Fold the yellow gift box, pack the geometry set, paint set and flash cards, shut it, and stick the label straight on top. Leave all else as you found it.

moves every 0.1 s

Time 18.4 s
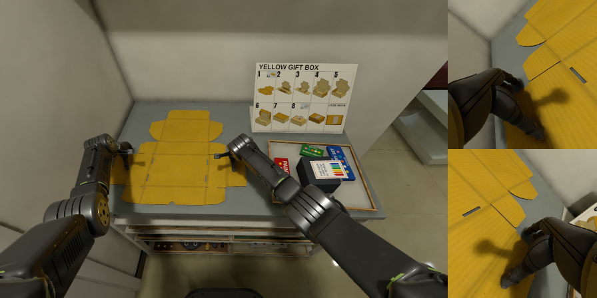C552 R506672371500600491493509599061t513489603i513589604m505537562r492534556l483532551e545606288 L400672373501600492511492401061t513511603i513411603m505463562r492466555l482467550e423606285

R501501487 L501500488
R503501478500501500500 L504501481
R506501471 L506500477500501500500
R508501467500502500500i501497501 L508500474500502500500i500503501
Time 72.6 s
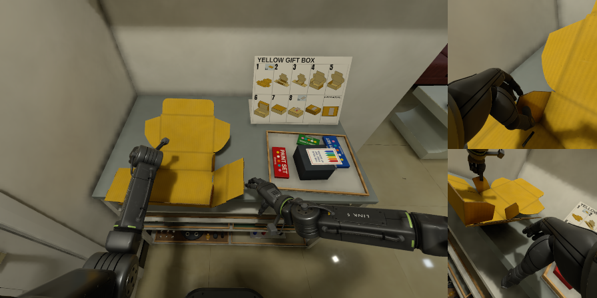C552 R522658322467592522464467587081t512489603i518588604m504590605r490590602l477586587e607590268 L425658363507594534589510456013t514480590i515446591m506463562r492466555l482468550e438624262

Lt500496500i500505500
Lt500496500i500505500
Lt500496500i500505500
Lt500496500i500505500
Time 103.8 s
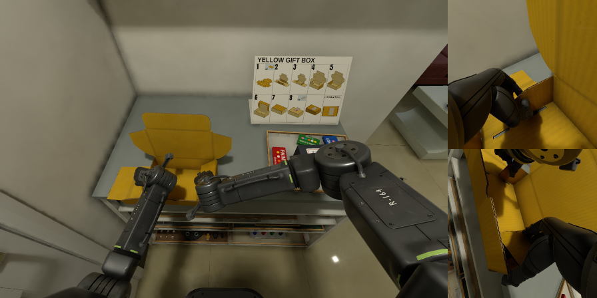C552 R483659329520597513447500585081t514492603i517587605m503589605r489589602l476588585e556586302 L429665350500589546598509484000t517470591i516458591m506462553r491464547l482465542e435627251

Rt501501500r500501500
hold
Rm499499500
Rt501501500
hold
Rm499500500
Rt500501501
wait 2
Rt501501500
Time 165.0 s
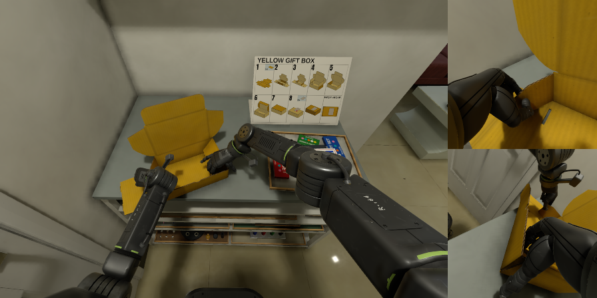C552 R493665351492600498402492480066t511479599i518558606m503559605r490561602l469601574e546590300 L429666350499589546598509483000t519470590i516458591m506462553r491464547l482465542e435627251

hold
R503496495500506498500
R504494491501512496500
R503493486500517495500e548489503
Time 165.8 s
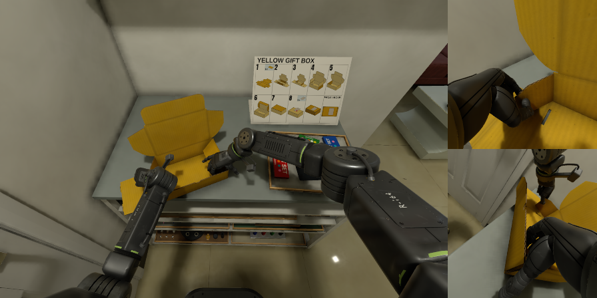C552 R494664349497600499400497491069t512477597i518558606m503559605r490561602l469601574e557588301 L429666350499589546598509483000t519470590i516458591m506462553r491464547l482465542e435627251

hold
R501500499
hold
R501499495500505499500
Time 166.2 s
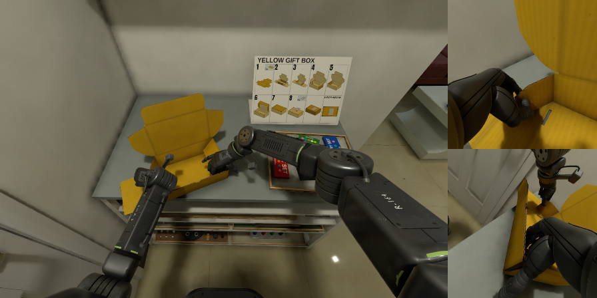C552 R494664349496600499401496489069t512477597i518558606m503559605r490561602l469601574e556589300 L429666350500589546598509483000t519470590i516458591m506462553r491464547l482465542e435627251

R500498489501512498500
R498498483501518497500
R497498481501520498500
R495498481500520498500
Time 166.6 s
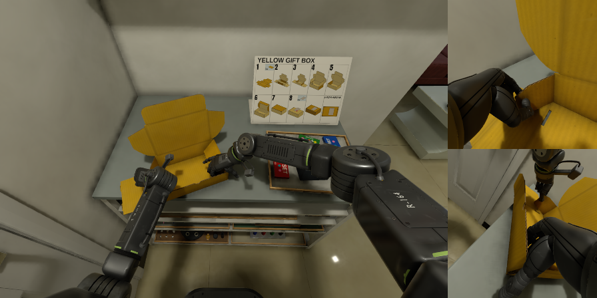C552 R494664346499600501400499502069t512477597i517558606m503559605r490561602l469601574e564586300 L429666350500589546598509483000t519470590i516458591m506462553r491464547l482465542e435627251

R494498482499520498500e508476509
R493499482499520498500e499470513
R492499482499520498500e493469513
R492499481498520498500e494480508
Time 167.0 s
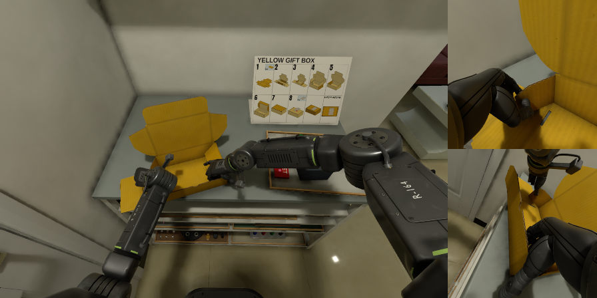C552 R492664340502600501404501528068t512477597i517557606m503559605r490562602l469601574e566577304 L429666350500589546598509483000t519470590i516458591m506462553r491464547l482465542e435627251

R492499481498520498500e500496501
R491499481498520498500r500499500
R491499482499520498500
R490499483499521498500
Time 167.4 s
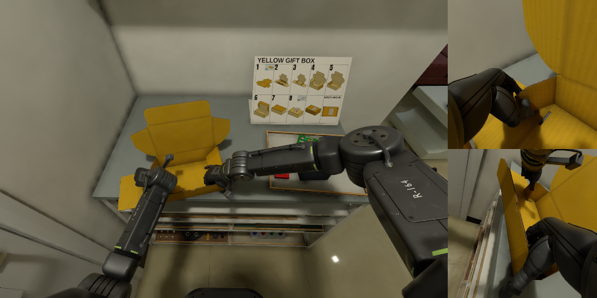C552 R489664335504600498412504546068t512477597i517558606m503559605r490562602l469601574e567578303 L429666350500589546598509483000t518470590i516458591m506462553r491464547l482465542e435627251

R489499484499521498500
R488499483499521498500
R487499483498520498500
R487499483498520498500
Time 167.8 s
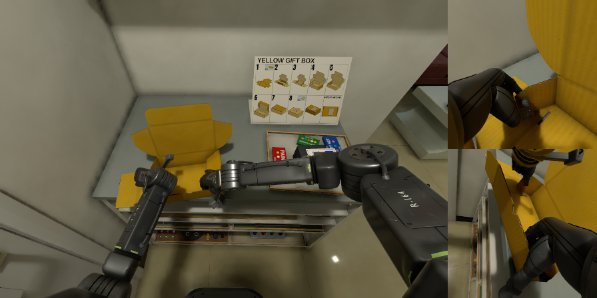C552 R485663329505600495427508568068t512477597i517558606m503559605r490561602l469601574e567586300 L429666350500589546598509483000t518470590i516458592m506462553r491464547l482465542e435627251

R487499483498520498500e486514496
R491499487499516498500
hold
R498500496i500499500
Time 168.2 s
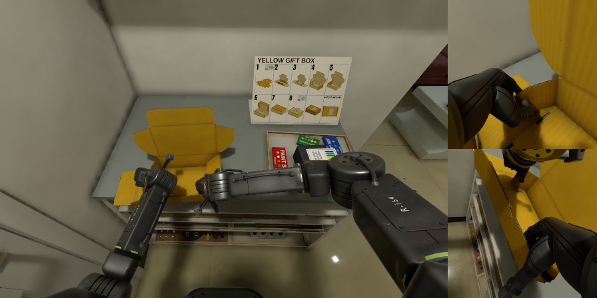C552 R482663325506599492442510581069t512477597i517558606m503559605r490561602l469601574e563590299 L429666350500589546598509483000t518470590i516458592m506462553r491464547l482465542e435627251

hold
hold
R500500499
L500501500
L500503499
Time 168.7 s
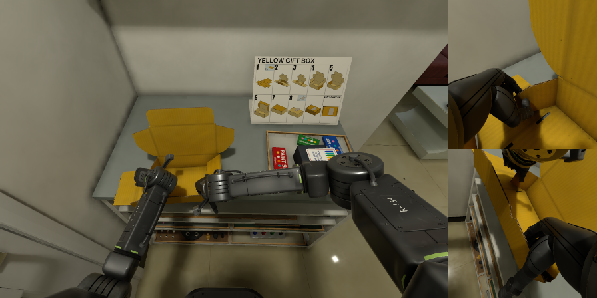C552 R481663324506599492442510581069t512477597i517558607m503559605r490561602l469601574e563590299 L429666350500589546598509483000t518470590i516458592m506462553r491464547l482465542e435627251

Rr500501500 L500506498
L500508497
L500508498
hold
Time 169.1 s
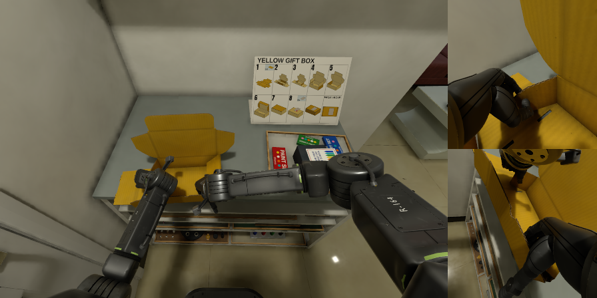C552 R481663325506599492442510581069t512477597i517558607m503559605r490562602l469601574e563590299 L429667349499589547598509483000t518470590i516458592m506462553r491464547l482465542e435627251

R501500501r500499500
R503499505i500498500 L500504500
R504497509r499500500
R505497512i500499500r499500500
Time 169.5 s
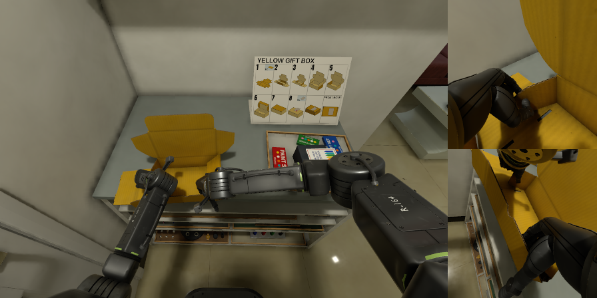C552 R482663326506599492442510581068t512477597i517557607m503559605r490561602l469601574e563590300 L429667349499588547598509483000t518470590i516458591m506462553r491464547l482465542e435627251

R505498514
R505499515
R504500514500500500500 Lt501484492i504515487
hold
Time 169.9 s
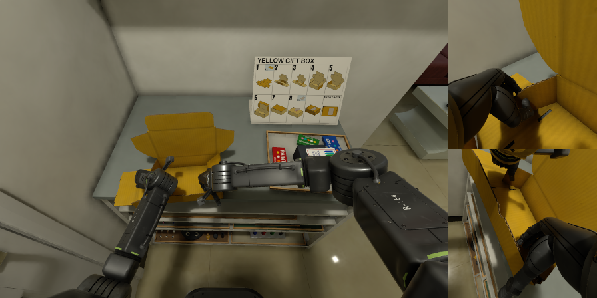C552 R484662331506599492442510581068t512477597i517557607m503559605r490561602l469601574e563588300 L429667349499589547598509483000t518470590i516458591m506462553r491464547l482465542e435627251

R501500504
hold
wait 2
Rt493500500
Rt493507503
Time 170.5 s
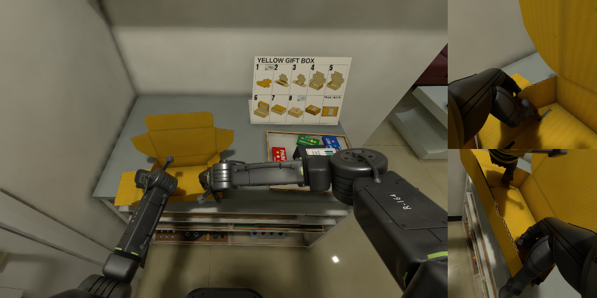C552 R484662332506599492442510581067t511478598i517557607m503559605r490561602l469601574e563588300 L429667349500588547598509483000t518470590i516458591m506462553r491464547l482465542e435627251

Rt496514506
Rt501517505
Rt503522505
Rt503519503
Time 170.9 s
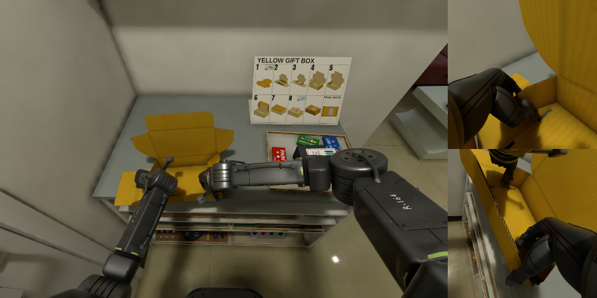C552 R484662332506599492442510581048t508497604i517557607m503559605r490561602l469601574e563588300 L429667349500588547598509483000t518470590i516458591m506462553r491464547l482465542e435627251

Rt503517501
Rt502514499
Rt502512499
Rt503512498
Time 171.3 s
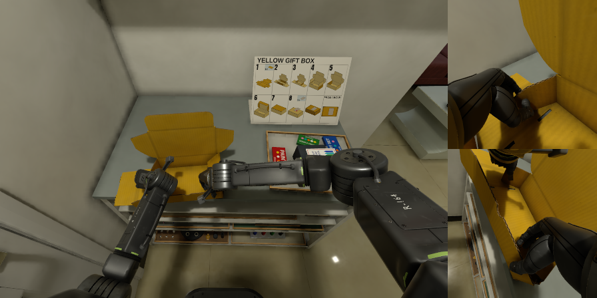C552 R484662332506599492442510581031t510515605i517557607m503559605r490562602l469601574e563588300 L429667349499589547598509483000t518470590i516458591m506462553r491464547l482465542e435627251

Rt503511497r500499500
Rt503510497
hold
Rt501501500
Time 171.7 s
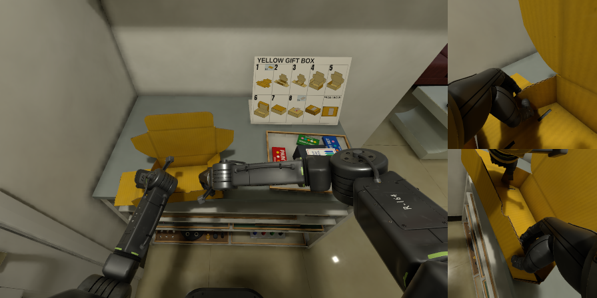C552 R484662332506599492442510581022t514523603i517557607m503559605r490562602l469601574e563588300 L429667349499589547598509483000t518470590i516458591m506462553r491464547l482465542e435627251

Rt500497501
hold
R499501500t498491502
Rt498489502
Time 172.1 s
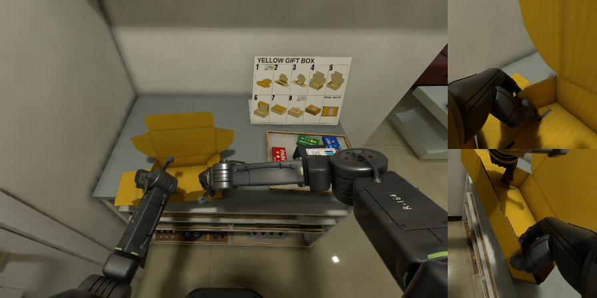C552 R484662332506599492442510581026t514519604i517557607m503559605r490561602l469601574e563588300 L429667349499589547598509483000t518470590i516458591m506462553r491464547l482465542e435627251

Rt498489502
Rt499498501
Rt501505499
Rt501507499
Rt502510498
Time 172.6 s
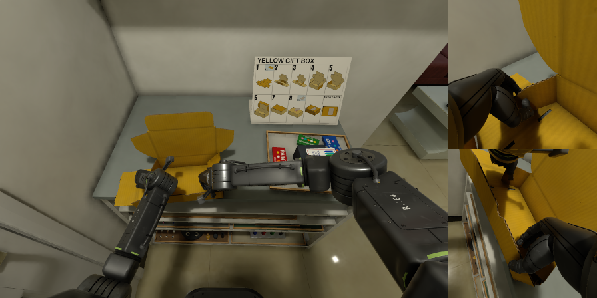C552 R484662332506599492442510581030t513515605i517557607m503559605r490561602l469601574e563588300 L429667349499589547598509483000t518470590i516458591m506462553r491464547l482465542e435627251

R500500500t502510497 L500504500
Rt502510497 L500506500
Rt501508497
Rt500504499
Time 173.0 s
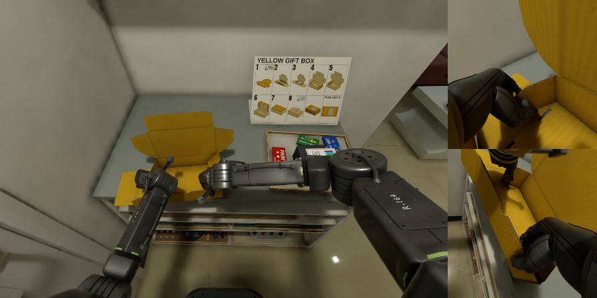C551 R484662332506599492442510581022t515523602i517557607m503559605r490561602l469601574e563588300 L429668350499588547598510483000t518470590i516458591m506462553r491464547l482465542e435627251

R500500501t499500501
R499501503
R499501504
R500501505t498492502
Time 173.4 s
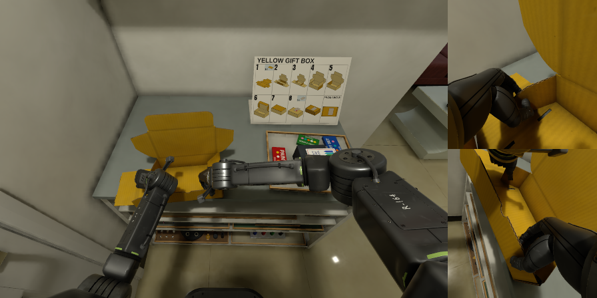C551 R484662333506599492442510581025t514521604i517557607m503559605r490560602l469601574e563588301 L429668350499588547598510483000t518470590i516458591m506462553r491464547l482465542e435627251

R500501506t497489502
R500501506t497488501
R500502505
R501503502t499501499
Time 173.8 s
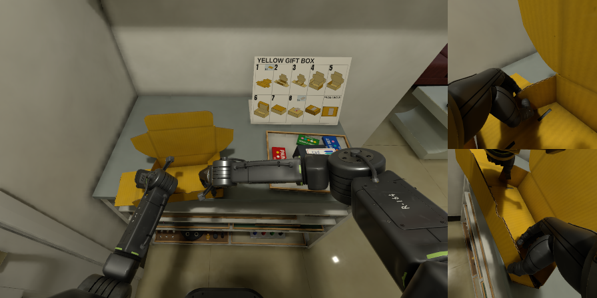C551 R484663334506599492442510581037t512508605i517557607m503559605r490560602l469601574e562588301 L429668350499588547598510483000t518470590i516458591m506462553r491464547l482465542e435627251

R502505501t500509499 L500506500
R502506500t501513499
R503507500t502515498 Lt500485493i504516487
R503506501501500499500t502515498
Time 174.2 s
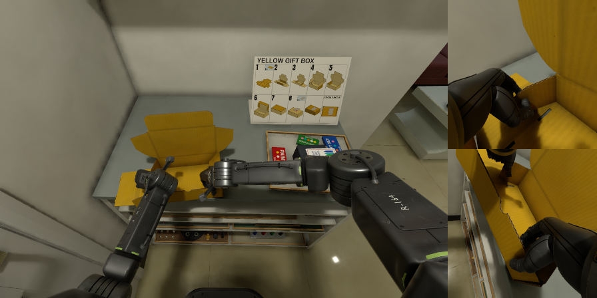C551 R485664334506599492442510581026t513519604i517557607m503559605r490561602l469601574e562589300 L429668350499588547598510483000t518470590i516458591m506462553r491464547l482465542e435627251

R504505501501500498500t502512498
R505504501502500497500t501508498
R505503500502500497500t500502499
R506502500503500496500
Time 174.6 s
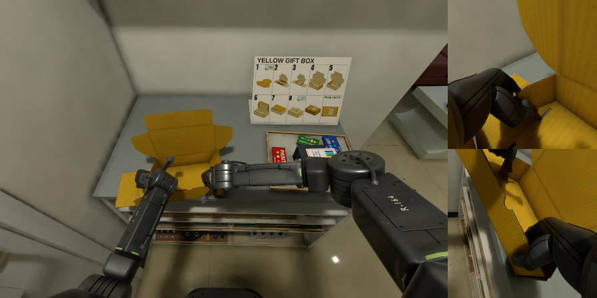C551 R486666335509599494442510581019t515526603i517557607m503559605r490563602l469601574e563589300 L429668350499588547598509483000t518470590i516458591m506462553r491464547l482465542e436627251

R506502501503500496500
R507501501503500495500t497489502e499496502
R506500501503500496500t496481502
R504500500t498488502
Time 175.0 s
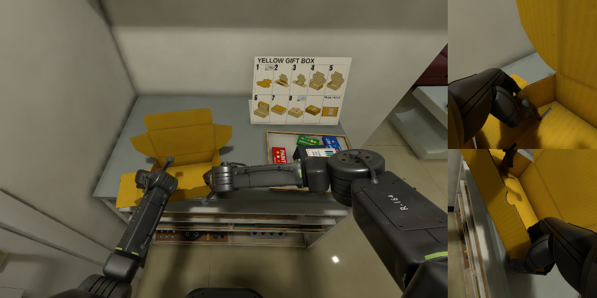C552 R488666335513599497442510581028t512517605i517557607m503559605r490564602l469601574e563589300 L429668350500588547598509483000t518470590i516458591m506462553r491464547l482465542e436627251

Rt500498500
R500500500500500500500t501505500 L500500500500500500500
Rt501506499
hold
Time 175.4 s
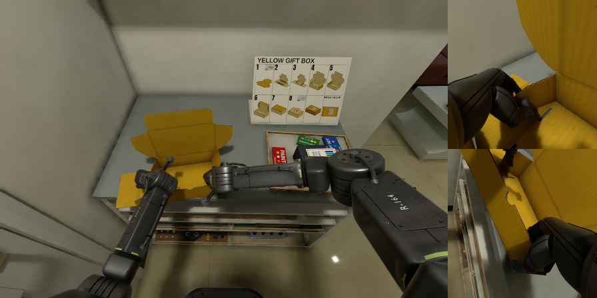C552 R489666335514599498442510581030t512516605i517557607m503559605r490563602l469601574e563589300 L429668349500589546598509483000t518470590i516458591m506462553r491464547l482465542e436627251

hold
hold
R499499497498501502500 L500504500
R497499497497501503500 L500507500
R499499497498501501500 L500508500
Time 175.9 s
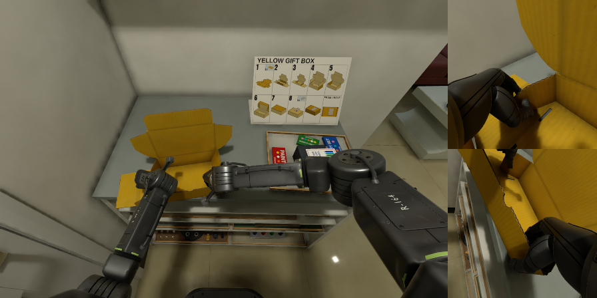C552 R488666334512599496442510581027t513518604i517557607m503559605r490562602l469601574e563589300 L429668350500588547598510483000t518470590i516458591m506462553r491464547l482465542e435628251

R502500499500501499500
R503501500501500498500
hold
R501501500501500499500 L500507500t499483490i504515489
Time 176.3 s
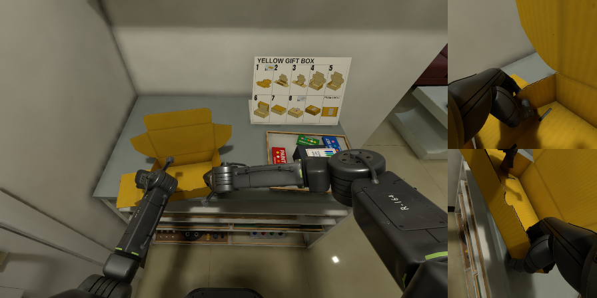C551 R488666334514599497442510581027t513518604i517557607m503559605r490563602l469601574e563589300 L429668350500588547598509483000t518470590i516458591m506462553r491464547l482465542e436627251

hold
hold
hold
Rt498485500
Rt497483501
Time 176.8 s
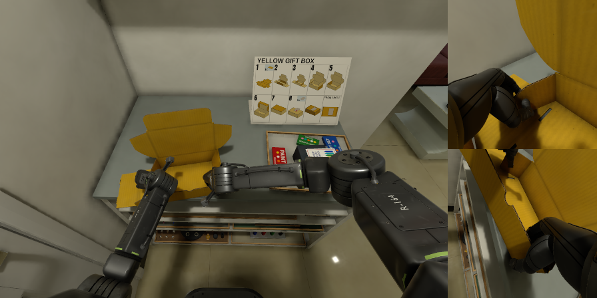C551 R488666334514599498443510581030t512515604i517557607m503559605r490563602l469601574e563589300 L429668350500588547598509483000t518470590i516458591m506462553r491464547l482465542e436627251

Rt496480500
Rt497481497
Rt497481495
Rt498482493
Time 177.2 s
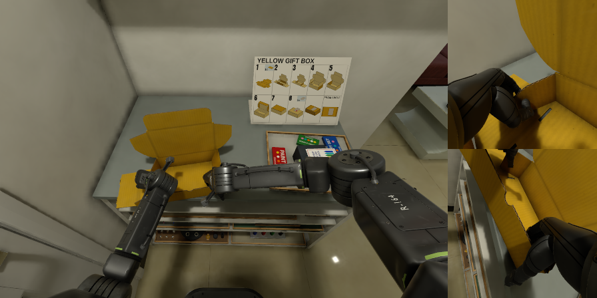C551 R488666334514599498443510581052t509493604i517557607m503559605r490563602l469601574e563589300 L429668350500588547598509483000t518470590i516458591m506462553r491464547l482465542e435627251

Rt498487494
hold
hold
R502499501498494499500t500499500
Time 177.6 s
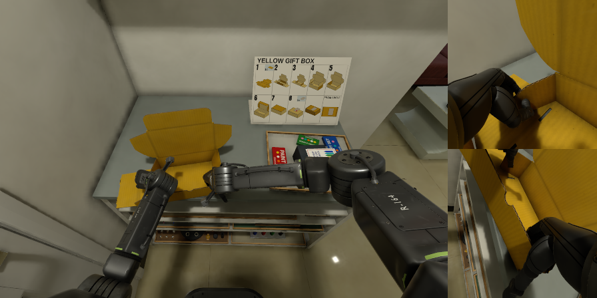C551 R488666334514599498443510581067t506478597i517557607m503559605r490563602l469601574e563589300 L429668350500588547598509483000t518470590i516458591m506462553r491464547l482465542e435627251

R503498501497488498500
R504498502496483498500
R504498502495482498500
R505498503495481498500
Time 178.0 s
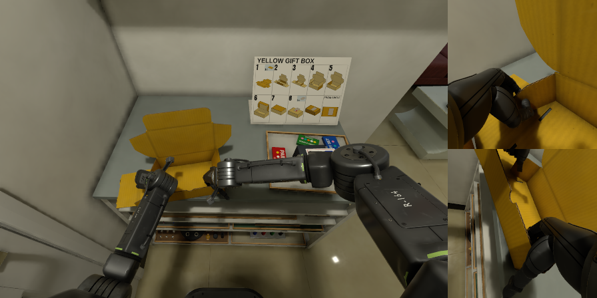C551 R489665334516599496432514572065t507481599i517557607m503559605r490562602l469601574e563585302 L429668350500588547598509483000t518470590i516458591m506462553r491464547l482465542e435627251

R505498503495481498500
R505498503495481498500
R505498504495481498500e495483508
R505498504497481500500
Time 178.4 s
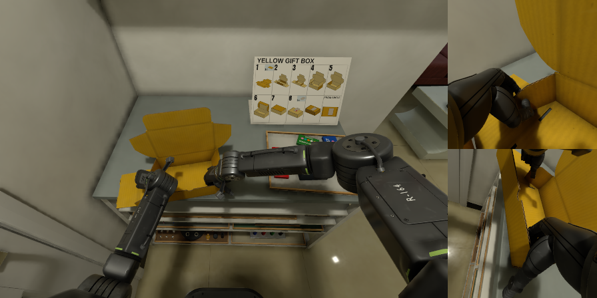C551 R491665335520598494417520552066t507479598i517557607m503559605r490562602l469601574e563581304 L429668350500588547598510483000t518470590i516458591m506462553r491464547l482465542e435627251

R505499505498481503500
R505500504499482505500
R505501504499482506500
R505501504500482507500
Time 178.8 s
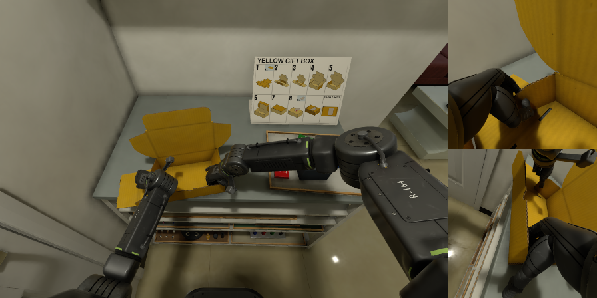C551 R492664336517598496408518535066t507479598i517557607m503559605r490562602l469601574e564578305 L429668350500588547598509483000t518470590i516458591m506462553r491464547l482465542e435627251

R504501505500481507500
R503501505500482508500
R503501505499482508500
R503501504499482508500
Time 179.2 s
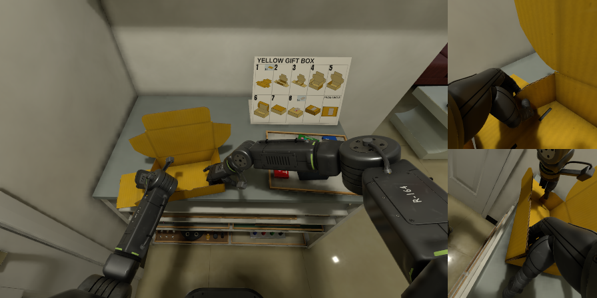C551 R494665338509600499401509512066t507479598i517557607m503559605r490561602l469601574e566582302 L429668350500588547598509483000t518470590i516458591m506462553r491464547l482465542e435628251

R502502504499482508500
R502501505500482508500
R502501504500483508500
R501501503500488506500
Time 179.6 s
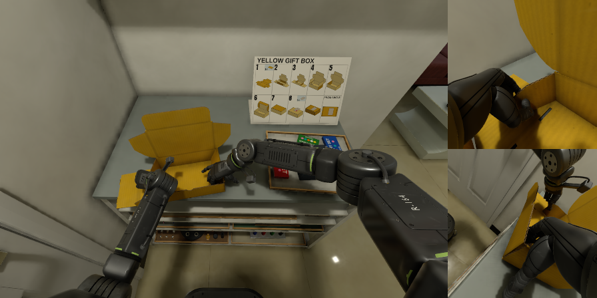C551 R494665339499600499400499492067t507479598i517558607m503559605r490561602l469601574e566589300 L429668350500588547598509483000t518470590i516458591m506462553r491464547l482465542e435627251

hold
hold
hold
hold
Rt501508503i500505499m500494501r499494501l502497503
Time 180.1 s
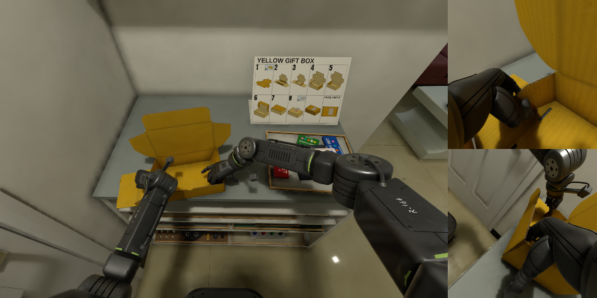C551 R494665339496600499401496486067t507478598i517558607m503559605r490561602l469601574e565590299 L429668350500588547598509483000t518470590i516458591m506462553r491464547l482465542e435627251

Rt502516506m500489495r499489497l504498503
Rt503516506i500498499m500498499r500489496l502497503
Rt503522506i501493500m500502499r501499499l499491507
Rt504528503i501488497m500500501r501498501l496490508
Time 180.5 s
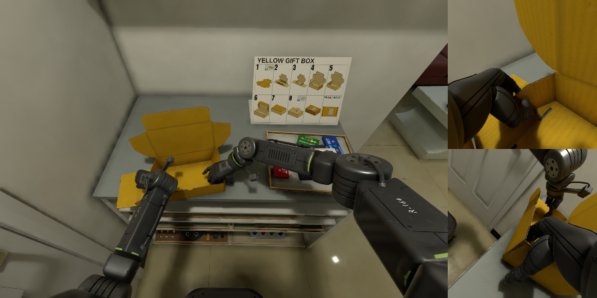C551 R494665339497600499401496486044t510500605i518557606m503557604r489555601l471594581e565590299 L429668350500588547598509483000t518470590i516458591m506462553r491464547l482465542e435628251

Rt503527502i500488497m500491498r501490496l496490507
Rt503523499i500488496m501489495l497489506
Rt502516498i499489496m501489495l497489505
Rt502515497i499489495m501489494l498489504
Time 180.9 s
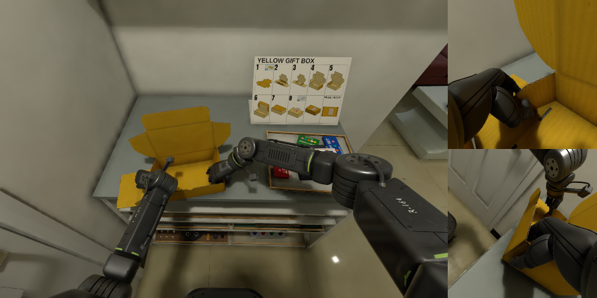C551 R494665339497600499401497486018t512519607i519550604m504550602r489550599l467582588e565590299 L429668350500588547598509483000t518470590i516458591m506462553r491464547l482465542e436627251

Rt502519496i499489495m500490494l500489504
Rt503523495i499489495m500490494l502489503
Rt503524495i499489495l503490502
Rt502524495l504490501
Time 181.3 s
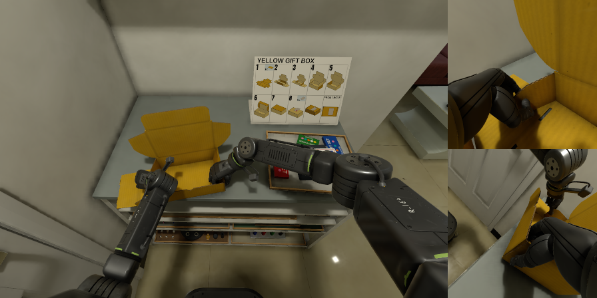C552 R494665339497600499401497486015t512521607i519548603m504549602r489549599l468567592e565590299 L429668350500588547598509483000t518470590i516458591m506462553r491464547l482465542e435627251

Rt502524494l504490501
Rt501518496i499503502m500504503r500506503l506495500 Lt499481489i504516487
R501501500500499501500t504536486i498495498m500500501r501504503l507494499 L500504500t500476483i505521481
R502502500500498502500t507549473i498485494m500494499r501500501l505491499 L501502500t501475482i506521480
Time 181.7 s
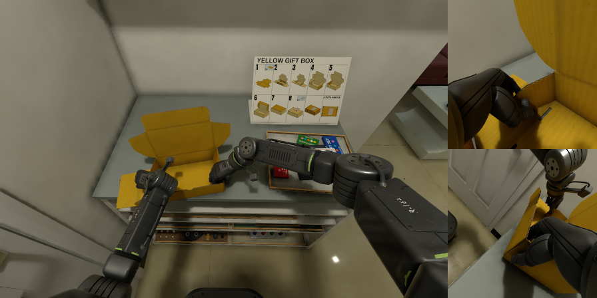C551 R495665339497600499401496485013t512526606i517552605m503553604r490553601l476559592e565590299 L428668350500588547598509483000t518470590i516458591m506462553r491464547l482465542e435627251

R501504501t508551467i499478489m500488495r501494498l502491500 L503501500
R501504501500497502500t507545469i500476488m501487494r500493497 L506500501
R502504500500497502500t507540472i500476488m501487493r500492497l500498500 L509500501
R502503500499497502500t507539473l501497499 L511500501i506522479
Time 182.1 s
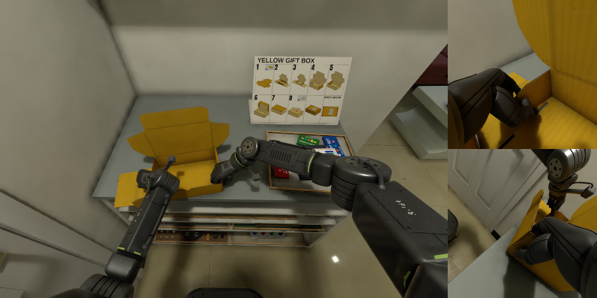C552 R496667339494600499402494482003t513535604i517550604m504551603r489551601l476552592e565591298 L431668349500588547598509483000t519469591i516458591m506462553r491464547l482465542e437627251

R503504500499498502500 L511500501
R503503500500498502500 L511499501
R503503500500498501500 L509499501
Rt506538474m501488494r501494498l500499500
